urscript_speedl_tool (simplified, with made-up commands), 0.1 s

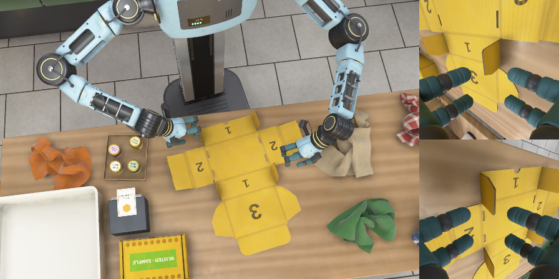R -87 1312 475, 51 85 14, 82 -53 24, 36, tips 19 -26 110, 19 26 111, -19 26 111, -19 -27 111. L 238 1308 376, -54 81 -24, 80 58 15, 36, tips 19 26 110, 19 -26 111, -19 -26 111, -19 26 110. Base. Camera 1411, -2 94 33, 100 2 0

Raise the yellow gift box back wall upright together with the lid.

right: speedl(in_tool([0.078, 0.204, 0.138, -0.20, 0.01, 0.00]), a=5)
right: rq_move(171)
right: set_thumb([0.000, 0.000, 0.000])
right: set_index([0.000, 0.000, 0.000])
right: set_middle([0.000, 0.000, 0.000])
right: set_ring([0.000, 0.000, 0.000])
left: speedl(in_tool([-0.164, -0.113, 0.158, 0.42, -0.39, 0.31]), a=5)
left: rq_move(172)
left: set_thumb([0.000, 0.000, 0.000])
left: set_index([0.000, 0.000, 0.000])
left: set_middle([0.000, 0.000, 0.000])
left: set_ring([0.000, 0.000, 0.000])
set_base([0.000, 0.000, 0.00])
